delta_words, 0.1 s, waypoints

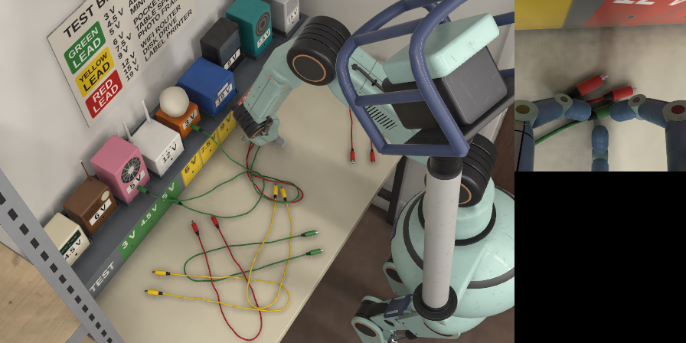R -81 1528 1087, 8 88 46, 93 -23 28, 22, tips 0 -19 133, 16 10 132, -17 9 133. Base. Camera 1541, -6 84 53, 100 7 0

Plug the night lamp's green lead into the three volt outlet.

R right 1 down 6 near 1 tipaway 0 open 1t500500499i500500500m500500499 B500500500
